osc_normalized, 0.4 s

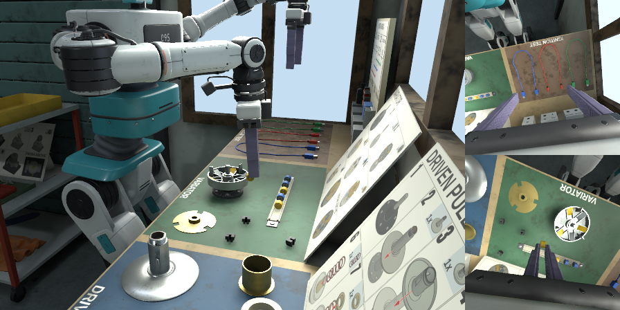R 472 -208 896, 7 5 -100, -25 97 3, 13. L 460 300 1081, 0 0 -100, 0 100 0, 128. Base. Camera 680 -951 1217, -31 89 -35, 94 33 0

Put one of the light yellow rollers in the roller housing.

[-0.480, 0.202, 0.046, 0.119, -0.087, 0.365, 1.00, 0.000, 0.000, 0.000, 0.000, 0.000, 0.000, -1.00, 0.000, 0.000, 0.000]
